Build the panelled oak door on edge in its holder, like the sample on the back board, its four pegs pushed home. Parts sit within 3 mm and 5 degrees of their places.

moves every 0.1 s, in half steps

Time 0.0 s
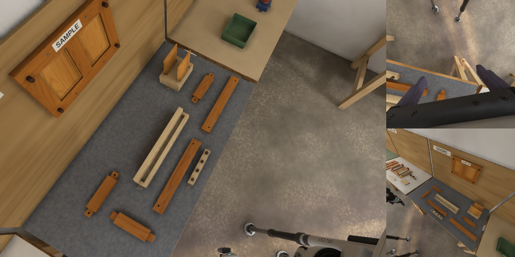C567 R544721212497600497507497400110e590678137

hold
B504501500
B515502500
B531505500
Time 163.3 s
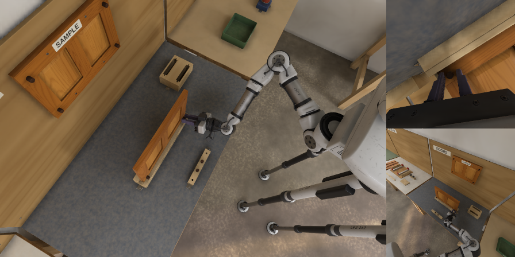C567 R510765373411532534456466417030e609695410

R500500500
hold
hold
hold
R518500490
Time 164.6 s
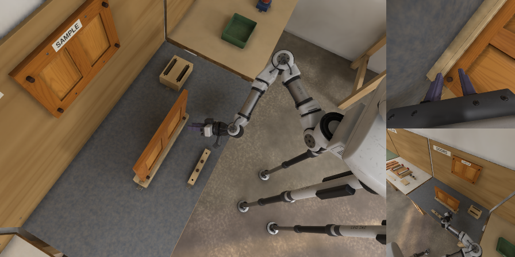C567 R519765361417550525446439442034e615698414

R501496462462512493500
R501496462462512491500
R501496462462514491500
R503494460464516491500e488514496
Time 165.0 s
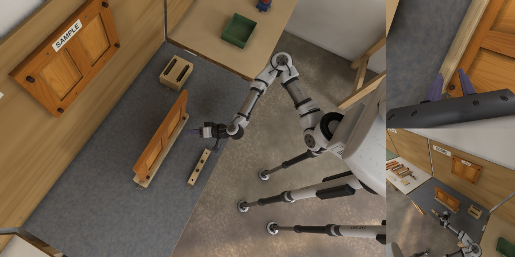C567 R519764353422560518438430466034e615702414

R503494458466516489500
R503494456466516489500
R503496456466518489500
R505496456466520487500
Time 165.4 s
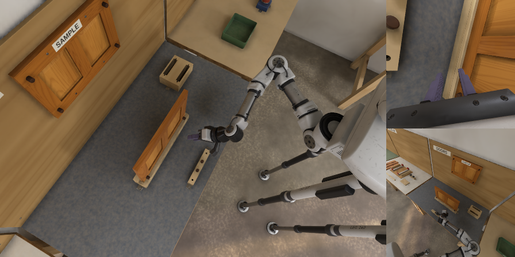C567 R520763344429570511429430492034e611706413

R505496456466520487500
R507496456468520487500
R507498458468520485500
R507498456468520485500e474522483
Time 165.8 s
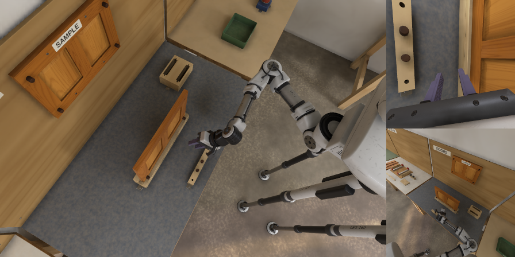C567 R522762335438579503423439518034e606711410

R509498456470522485500e476518487
R511498454472524485500
R511500456472524483500
R511498456472524483500
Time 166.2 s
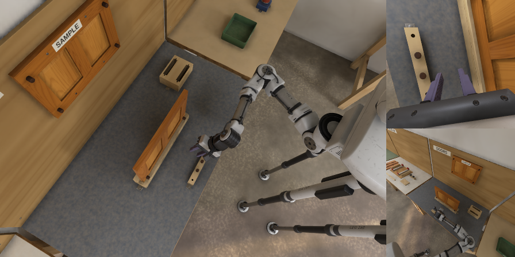C567 R524762325447585496422454542034e601716407

R513502458472524481500
R515502460474524481500
R515504460474524481500
R515506462476526479500
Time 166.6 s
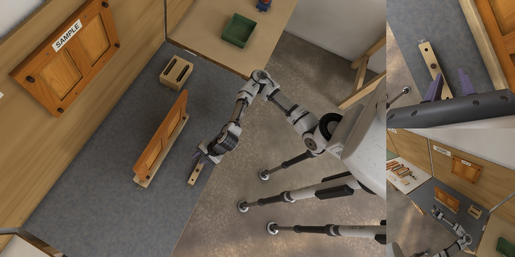C567 R527763317458590488427474563034e596721403

R515506464478526480500
R515508468478526480500e486518484
R513510472480524482500
R510510480484520484500
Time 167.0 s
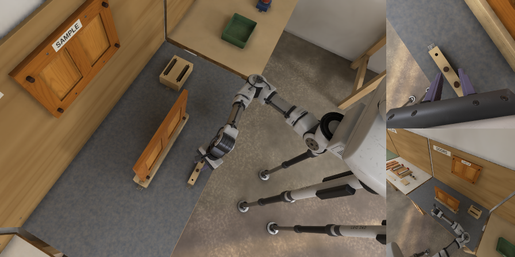C567 R530764311469593482437494577034e593725399

R508510486490514488500
R504504494494508494500
hold
R500500500
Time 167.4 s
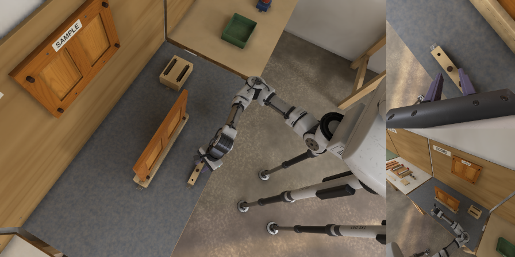C567 R531765310471594480441499581034e592728399

hold
R500502500
R498512498
R496524494500500498500
R492530492
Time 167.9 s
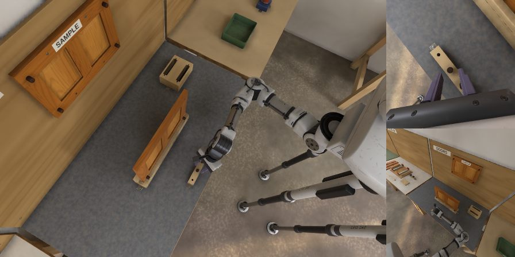C567 R531769309472594480441500581034e592729398

R492530492
R494526494
R494522496
R496512498
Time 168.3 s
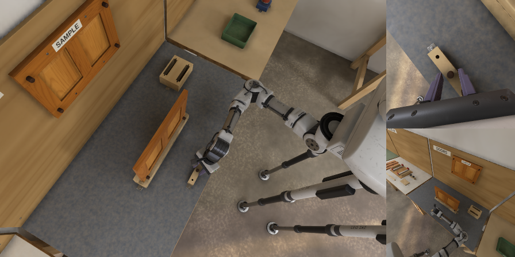C567 R529774308472594480441500581034e592732396

hold
hold
R500500500500500500466
R500500500
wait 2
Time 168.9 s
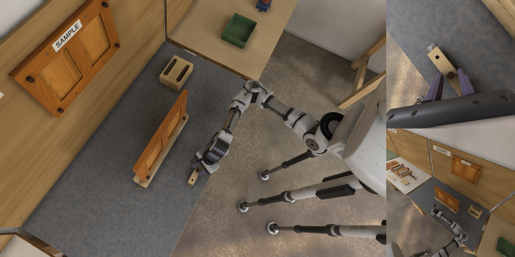C567 R529774308472594480441500581025e591732396

hold
hold
hold
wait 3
R500480500
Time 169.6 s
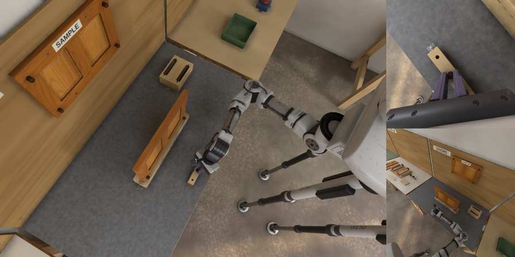C567 R529774308472594480441500581014e591732396

R498458500500500502500e492474500
R488446502504498510500e492464504
R476446503506498522500e494468502
R462452503507498532500e496472502
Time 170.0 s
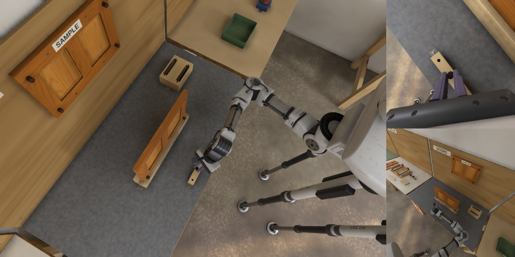C567 R527764308466592482440494580014e590727397

R452458503509498536500
R446462501511498538500
R444460497513498538500
R442458495513498538500
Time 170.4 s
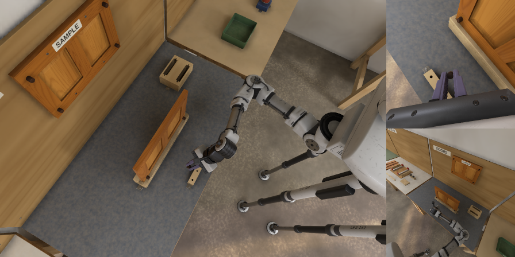C567 R516756308443581488444472578014e588722396

R442456493513498538500
R442456491513500536500e480476484
R444456491515502536500
R446454487515502536500
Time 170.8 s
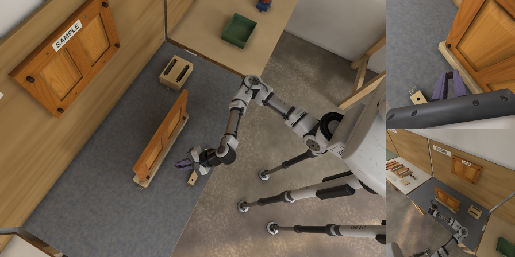C567 R504747306424564495454451574014e584717392

R446454485517502538500
R448454483517502536500
R450452483517502536500
R454452481517504536500
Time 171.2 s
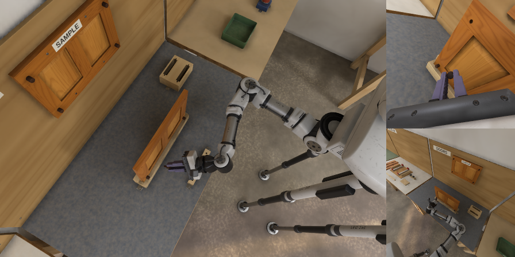C567 R493737303409542502470433568014e579715386

R454452479517504536500
R458454477517504534500e471476457
R462454477517506534500e473478459
R466456477517508534500e473484455
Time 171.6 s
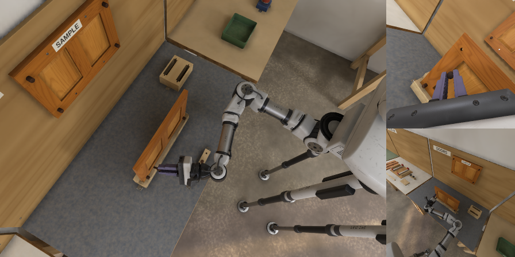C567 R485727298402518509491420559014e573711378

R470460479517508534500
R474464483519508534500
R478470488517508532500
R484478492513508524500
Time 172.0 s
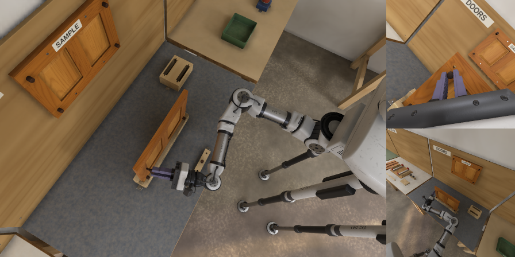C567 R479719294402492516515414548014e569710369

R490486494510506516500e490492478
R496494498506502510500
R500498500502500504500
hold
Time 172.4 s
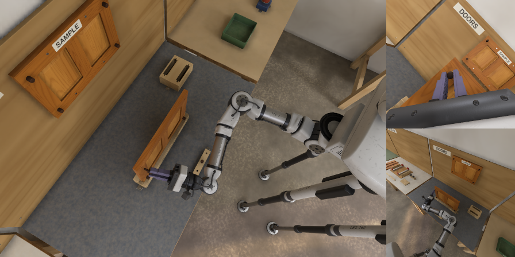C567 R478718294403483518523413544014e567709366

hold
R494500504498502500500
R488500506496502500500
R484500508
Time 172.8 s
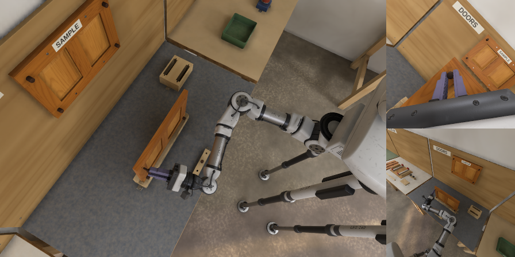C567 R477717294403483519524414545014e567710366

R486500508
R486500508
R488500508
R492500506
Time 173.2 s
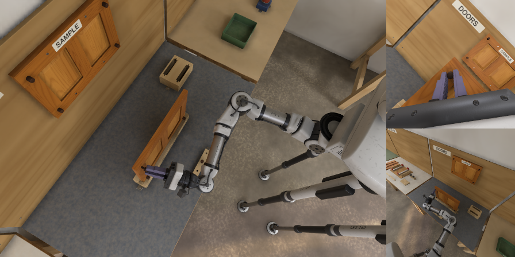C567 R474717296403483519524414545014e567710366

R496500502
hold
hold
R496502502
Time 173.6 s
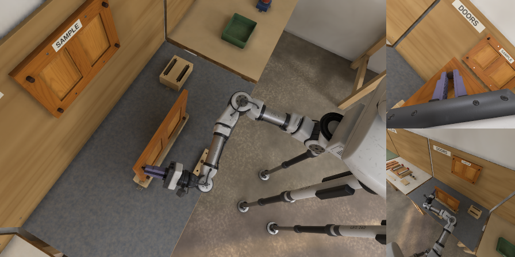C567 R473717296403483519524414545014e567710366

R492502506
R488500506
R488500506
R492500504
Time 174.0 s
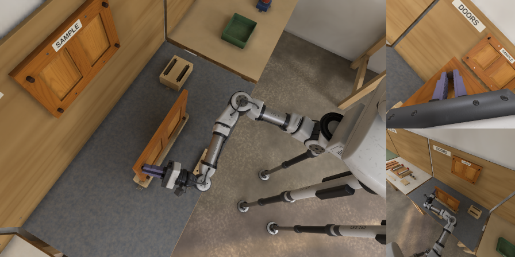C567 R471717297403483519524414545014e567710366

hold
hold
R500500500500500500516
hold
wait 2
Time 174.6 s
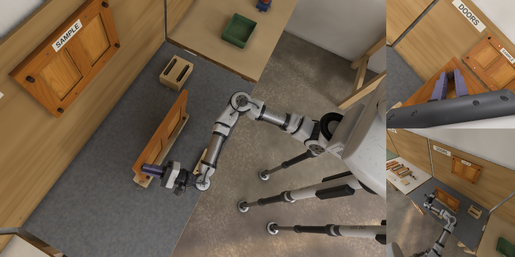C567 R471717297403483519524414545024e567710366

hold
hold
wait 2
R518502490e500496500
R536502485498500496504
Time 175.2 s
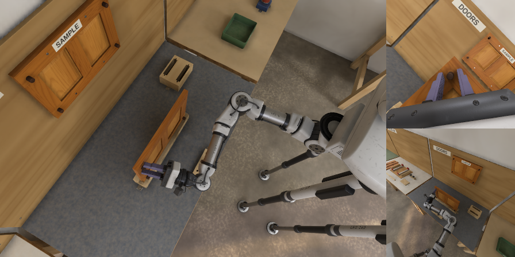C567 R472717297403483519524414545030e567710366

R542510489488498488500
R536518503480496478500
R534526517475496473500e517508538
R535530525473496471500e521508542
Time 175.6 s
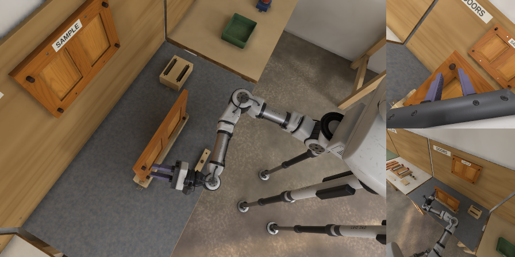C567 R480721297402499518511418555034e570711371

R539536529473498469500
R543538531473500469500
R547542533473500469500
R551542533473502469500
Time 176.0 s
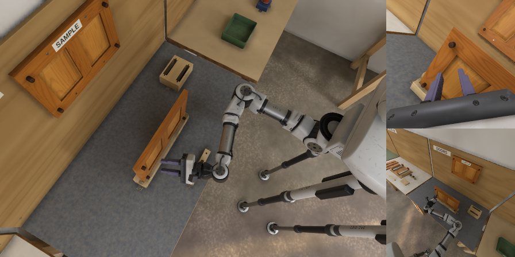C567 R489729303404523514493430571034e575716380

R553542531475504469500e531524543
R557544529475504469500
R559544529475506469500
R561546527475506467500
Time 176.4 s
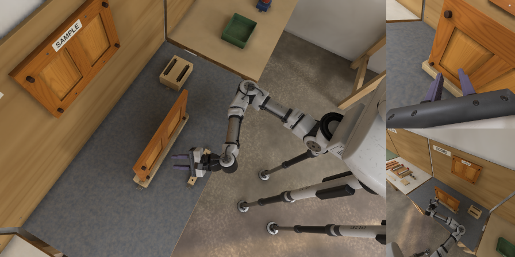C567 R501738309412546510482447583034e582723389

R561544527477508467500
R563544525477510467500e531530527
R564544521479510468500
R564544519479510468500
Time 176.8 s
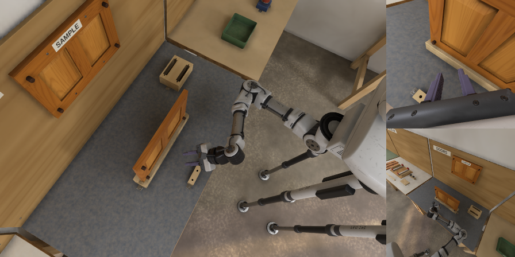C567 R514747315425566506477466591034e588730394

R564546517479512468500
R566544515481514468500
R564542511483514468500
R560542507483514466500e518528504
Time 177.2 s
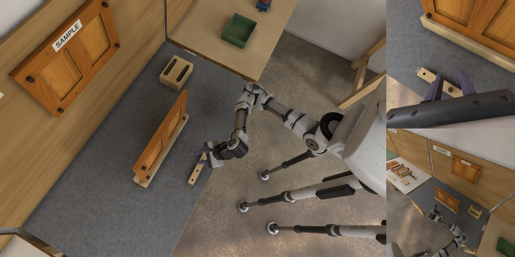C567 R528756318443582501480484597034e594739396

R552542505483514466500e516510508
R544540501485514468500e510496510
R532532501489512474500e506498506
R520522498492508482500e502506500
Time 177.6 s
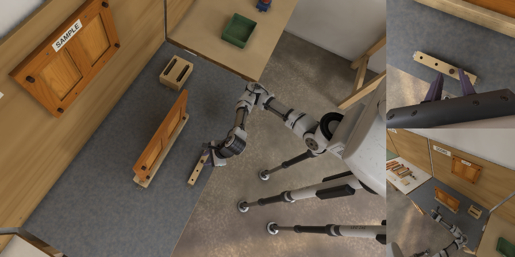C567 R537764319462593496487499599034e596740398

R510512498496504490500
hold
hold
hold
R494512502
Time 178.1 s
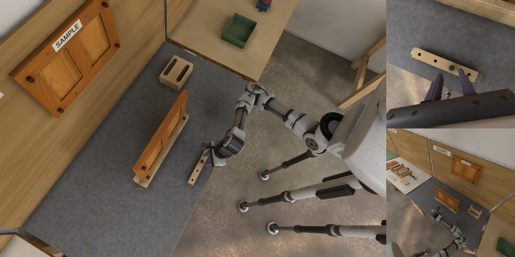C567 R538765318466594495489501599034e596741397

R490524504
R488532504
R490530502502500502500
R490526500
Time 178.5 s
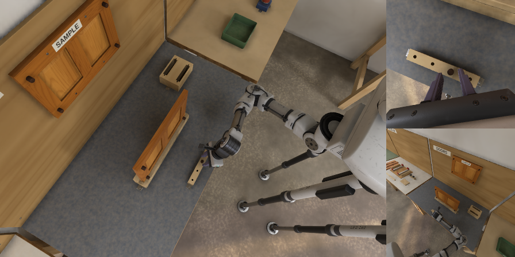C567 R536771319466594496489500599034e597743397

R492520500
R496512500
hold
R500500500
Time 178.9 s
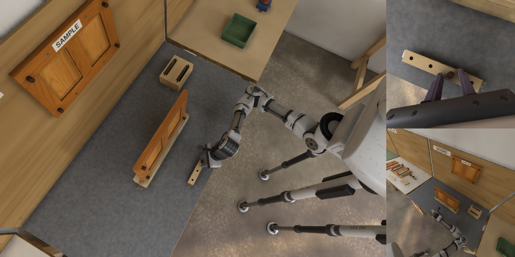C567 R535774319466594496489500599034e598745397

R500500500500500500466
hold
hold
hold
hold
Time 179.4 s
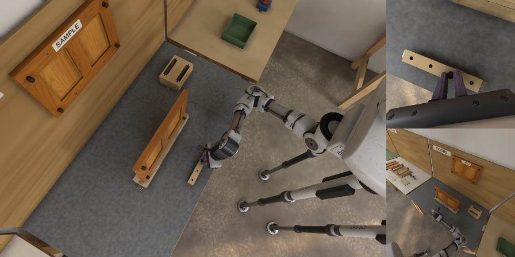C567 R535774319466594496489500599014e598745397

hold
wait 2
R500480500
R498460500
R490446508504498510500e490466508
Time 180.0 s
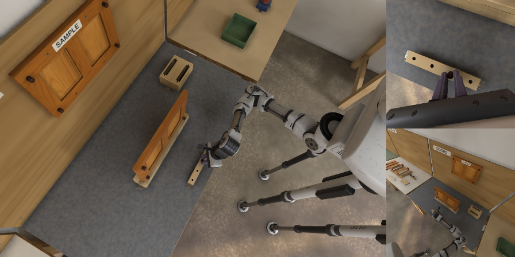C567 R535770319466594496489500599014e597743397

R482446518508498520500e500464516
R473450529511500530500
R469458535513500534500
R469462541513498536500
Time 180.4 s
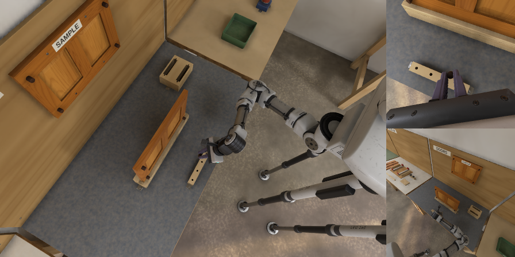C567 R530760324449586502489491599014e598737400

R469460545515498538500
R471458549515500538500
R473456549515500536500e537482529
R475456551515500536500e541482529
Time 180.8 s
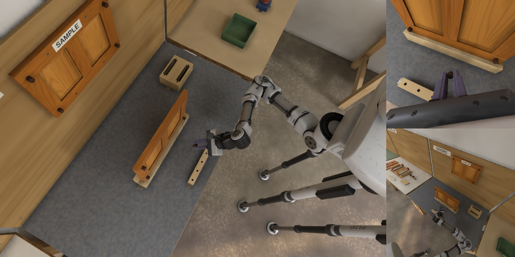C567 R524751334428569510493478597014e605734406

R477454551515500536500e543486527
R479454554515502536500e545492525
R481454554517502536500
R485454552517502536500
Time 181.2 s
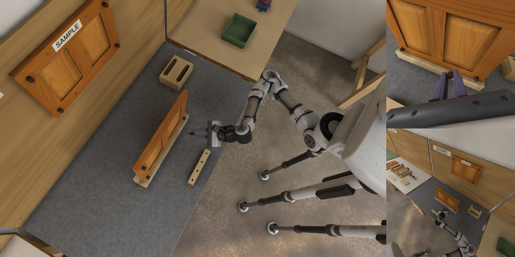C567 R519742345413546517501466594014e615732412

R487452552517502534500
R489452550517502534500
R491452550517504536500e546504515
R497454548517504536500
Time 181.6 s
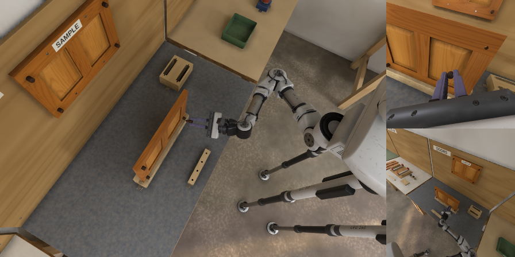C567 R517732355405520523512457589014e624732415

R499456548517504534500
R501458544517504534500
R501460540517506536500e534522503
R503462534515506534500
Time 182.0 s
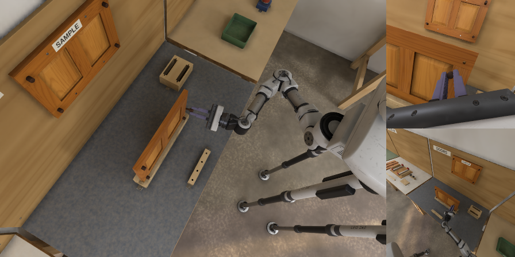C567 R517723365404493527527451583014e632736417

R501468528515506532500
R502478520513504526500
R500486514510504520500
hold
